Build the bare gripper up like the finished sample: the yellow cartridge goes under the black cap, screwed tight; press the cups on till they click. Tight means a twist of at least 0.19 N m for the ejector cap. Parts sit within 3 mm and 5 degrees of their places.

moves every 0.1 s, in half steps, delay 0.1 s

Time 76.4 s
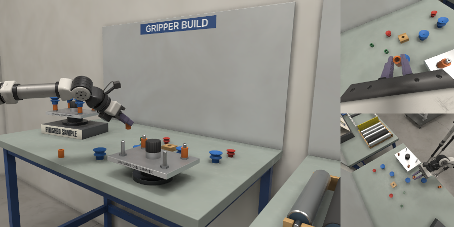C509 R463547500561560552565500424021e339518456

R551474400499518501500
R551478400499518501500
R551482400500518500500
R551484400500516500500
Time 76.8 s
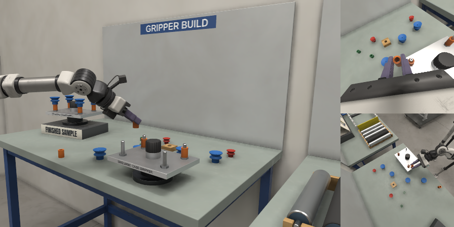C509 R473542480566561544555500416021e345514457

R552488399500516500500
R552490399500514500500e556482513
R549494402500514500500e557482512
R545498409500512500500e557480509
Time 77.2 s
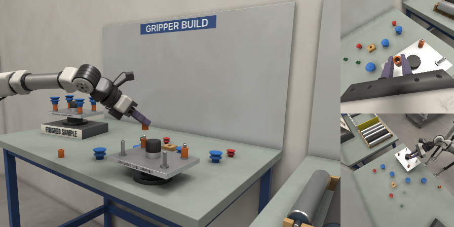C509 R483539459570561537546500411021e356510460

R535500429499508499500
R525500449499506499500
R512500475
R505500491
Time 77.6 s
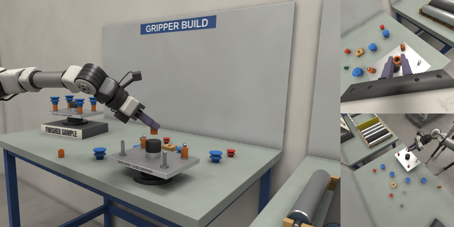C509 R490539446573561532541500409021e364509461

R500500500
hold
hold
R512508481
R524516459
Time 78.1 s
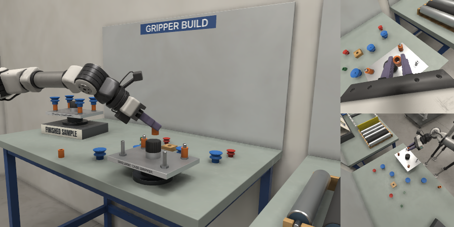C509 R490539445573560532541500409021e365509461

R534518439
R534516436
R525522452
R514528475
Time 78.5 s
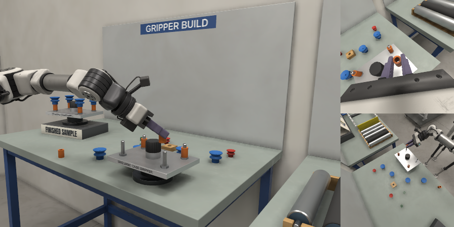C509 R497543433573560532541500409021e377509462

R505524491
R501516499
R500516500
R500518500
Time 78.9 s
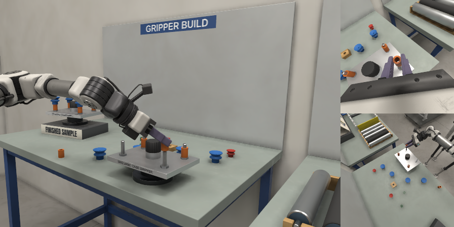C509 R497548432573560532541500409021e379511462

hold
hold
R499500499
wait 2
R500510500
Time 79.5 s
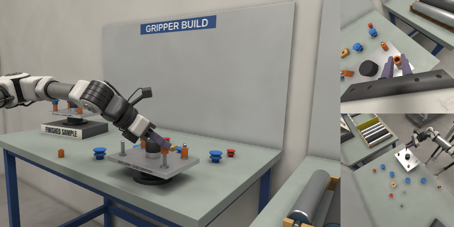C509 R497549432573560532541500409021e379512462

R501522501e503504500
R501532501
R500534500
R500532500
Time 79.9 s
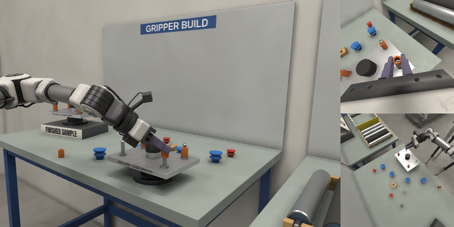C509 R497554432573561532541500409021e379515463

R500526500500500500517
R500514500
hold
hold
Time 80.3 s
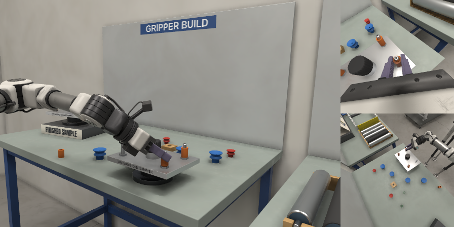C509 R497558432573560532541500409021e380517463

hold
hold
hold
hold
R494478497
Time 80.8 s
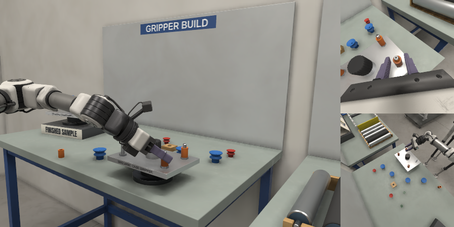C509 R497558432573560532541500409038e380517463

R489458498
R480444501500498500500
R472446510500494500500
R455454532500490500500e447466492
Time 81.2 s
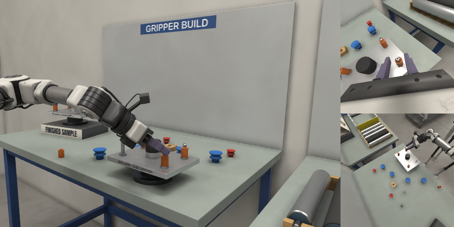C509 R494550432573560533542500409038e376512462

R436464552500486503500
R420476570500482503500
R413484575499478501511
R411494576499476501500
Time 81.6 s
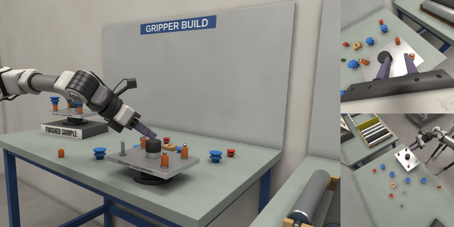C509 R481543443568561540551500414038e358509460

R410498575497476503500e407502474
R408504574497474503500e411500470
R406506574499472501500
R404512569499472501500
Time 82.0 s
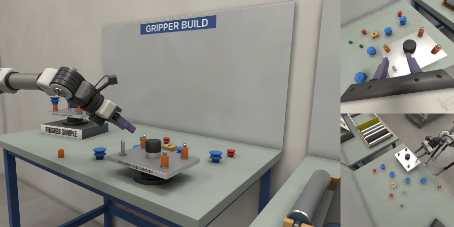C509 R463543458559563551565500424049e340510454

R404514567499472504500
R401518564499472504500
R401522561497472503500e427510455
R399526557497472500500e428516451
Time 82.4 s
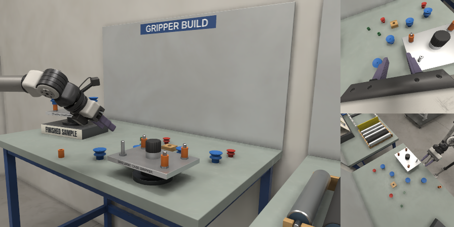C509 R443546471547564560578500438049e324513446

R399528554499472501500e434516451
R397534550499474501500e435522446
R397536547497474503500
R397540541497476503500
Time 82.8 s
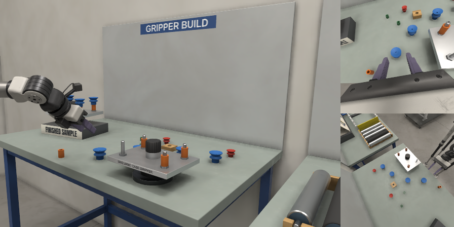C509 R423552482535565567589500454049e311517435

R400542538499478501500
R403544536499480501500e449528440
R409540531499482501500e455524443
R427532523499486501500e468518455
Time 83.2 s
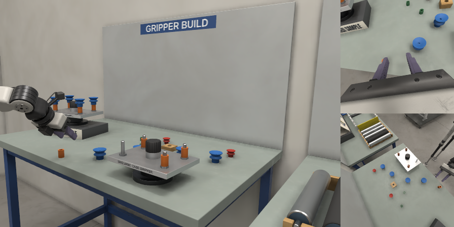C509 R403560490524567571595500467049e300523424

R450524516499492499500e480512466
R472514510500496500500e488506481
hold
hold
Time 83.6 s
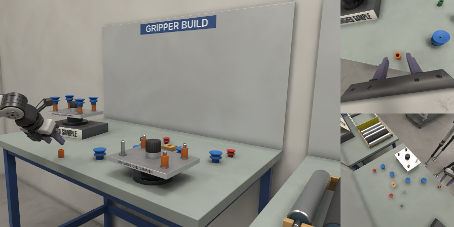C509 R394564493521567571596500472049e297524419

hold
hold
hold
R503512508
R507528520
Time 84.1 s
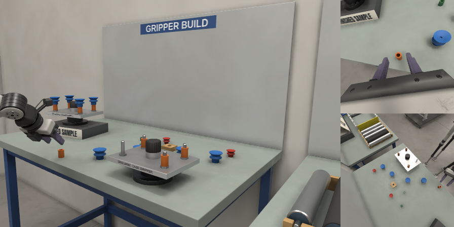C509 R394565493520567572596500472049e298525419

R510542528
R510546531
R508540527
R507530520
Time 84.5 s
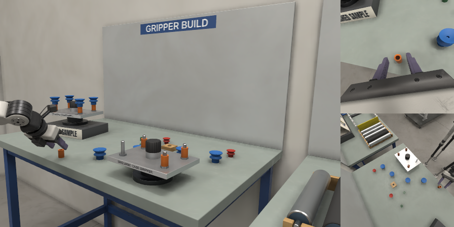C509 R395573498520567571596500473049e300531423

R503516508
R500506503
hold
R500500500500500500460
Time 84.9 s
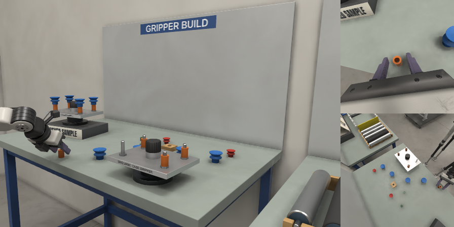C509 R396576500520567572596500472049e301533424

R500500500499500501460
R500500500499500501460
R500498500500500500500
R500500500501500499460
R500500500500500500468
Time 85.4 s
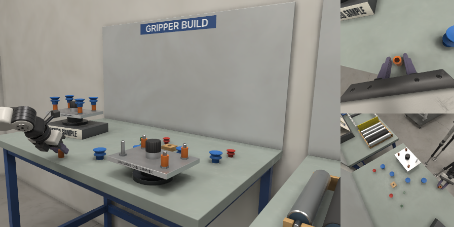C509 R396576500520567571596500472021e301533424

hold
hold
R500498500
R500488500
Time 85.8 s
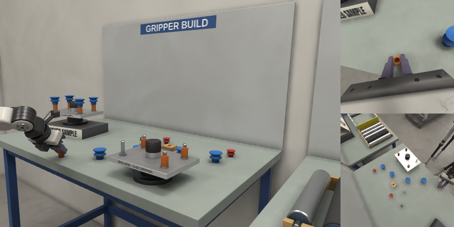C509 R396576500520567571596500472020e301532424

R500474500e499476501
R500460500
R501454501
R501460501
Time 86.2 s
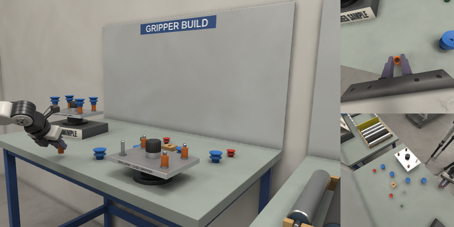C509 R396569500520567571596501473020e301527425

R500474500
R500488500
hold
hold
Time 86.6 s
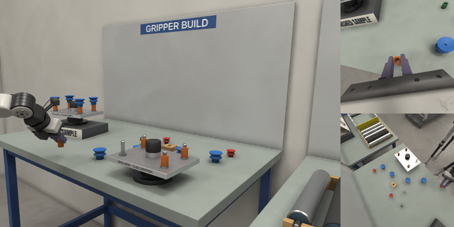C509 R396565500520567571596501472020e301525425

R504480498500504500500
R511462494500508500500
R529454483500518500500
R547460472499526499500
R563468463500532497500
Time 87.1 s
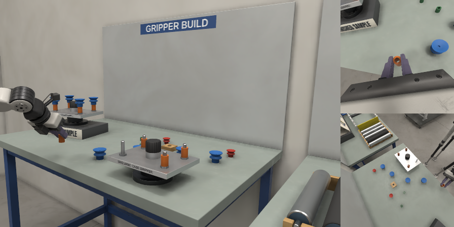C509 R400559498526567569593501464020e301521424

R570474459501534499500e510486512
R572482457500536500500e511488515
R569484457500538500500e513488515
R565484459500538500500
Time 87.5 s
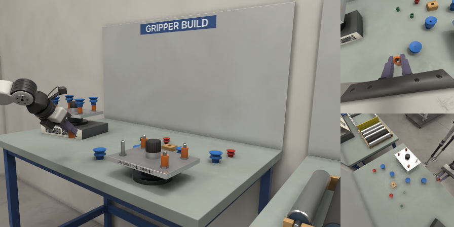C509 R414554490542567561582500443020e304518427

R565484459500538500500
R565484459499538499500
R565482459499538499500
R563478458500538500500
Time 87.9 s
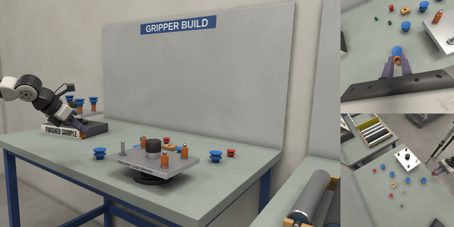C509 R427551481556567547565500424020e307518432

R566476455500538500500
R569474454500536500500
R569472454500534500500
R558476461500526500500
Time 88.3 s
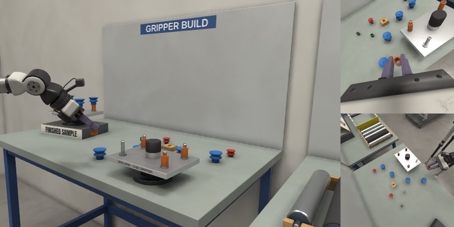C509 R440546472566568532543500410020e314516439

R541482473500518497500
R522490485
hold
hold
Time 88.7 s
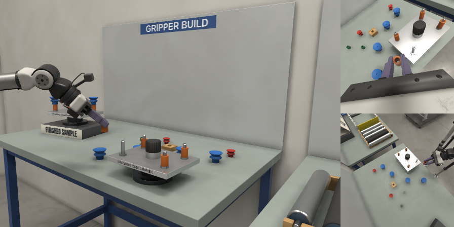C509 R447542467570567524533499406020e318516442

hold
R515504492
R534504480
R555502466
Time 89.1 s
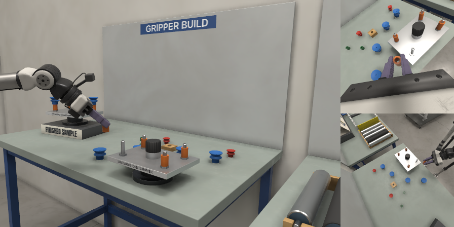C509 R450543466570567524533499406020e320515444

R565498462
R559498465
R547502472e546478523
R527512482e526488513
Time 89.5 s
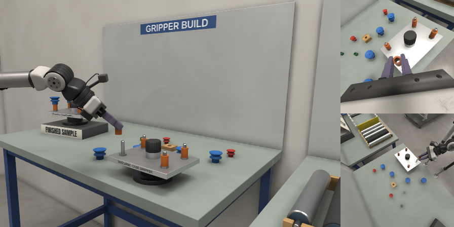C509 R462543459570567524533500406020e331510450

R514520491
R504522498
R500516500
R500516500
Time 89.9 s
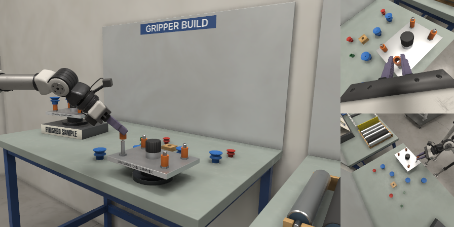C509 R464547458570567524533500406020e333511451

R500518500
R500514500
hold
hold
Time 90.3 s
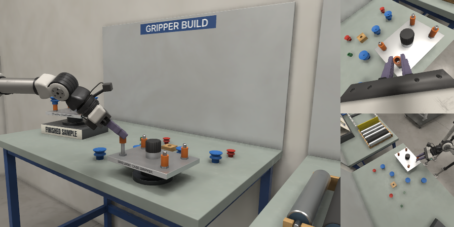C509 R464549458570567524533499406020e333512451

hold
R500510500
R500520500
R500532500
R500534500
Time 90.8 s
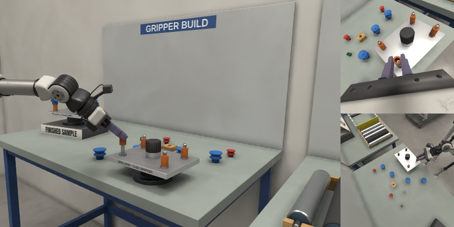C509 R464552458570567524533500406020e333514452

R500532500
R500524500500500500517
R500514500
hold
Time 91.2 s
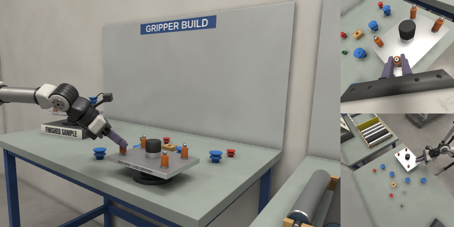C509 R464558458570567524533500406020e333518452

hold
hold
hold
hold
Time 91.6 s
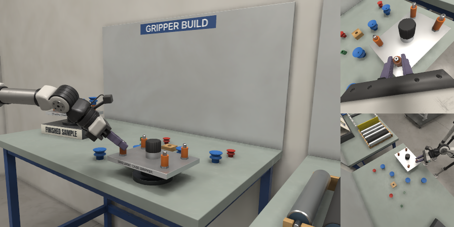C509 R464558457570567524533500406036e333518452

hold
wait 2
R494480497
R490460496
R490446499
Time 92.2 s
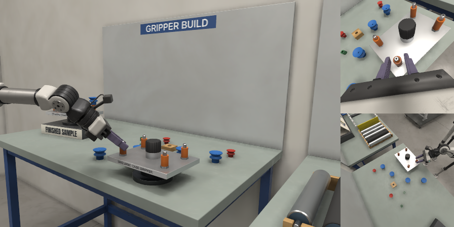C509 R463555457570567524533500406037e332515451

R499450507
R518458525501500499500
R539470544501498499500
R559482560503496497500e555490526
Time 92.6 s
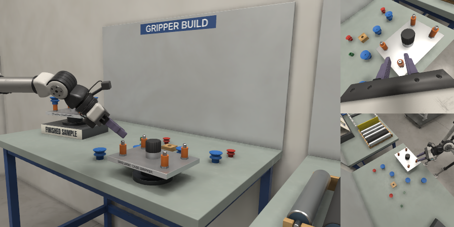C509 R464546460571566525533500406037e335511452

R573494572501496496540e567498531
R579502577503496494500
R579510577503496494500
R579518577504494493500
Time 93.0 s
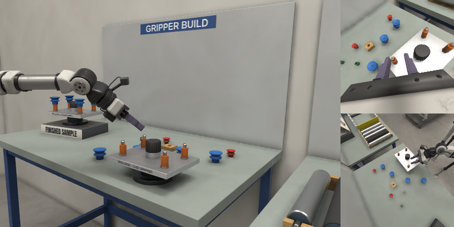C509 R479545475572564527535500406051e349512458

R577522576504494493500
R576532574504496493500
R573538572503496494500
R567550566503496494500
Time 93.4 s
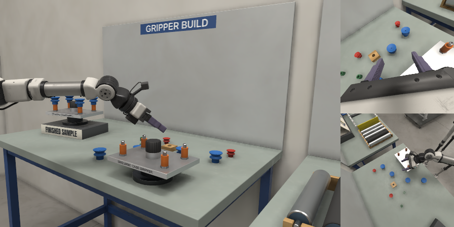C509 R495550489573561530538500408077e364519462

R558554558503496494500
R542550543
R527538530
R513520515501498499500
